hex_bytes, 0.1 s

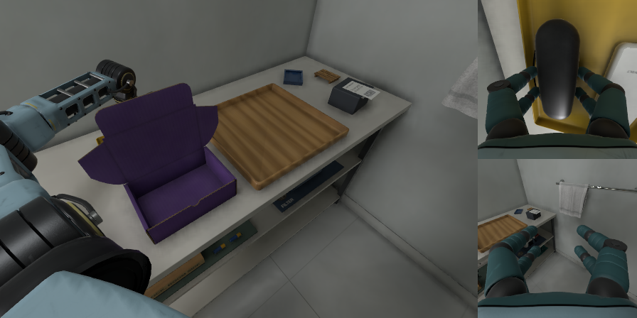R 507 156 -33, 25 20 95, 96 2 -26, 57, tips 19 -36 131, 19 36 131, -19 36 131, -19 -36 131. L -330 483 585, -10 97 23, 60 24 -76, 54, tips 19 35 131, 19 -36 131, -19 -36 131, -19 35 131. Base. Head 34 47. Camera 514, 0 73 68, 100 0 0

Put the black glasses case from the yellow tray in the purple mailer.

8008008008008008007B98008008008008008008008008008008008008027FE7F0800800800A62800800800800800800800800800800800800800800800800800
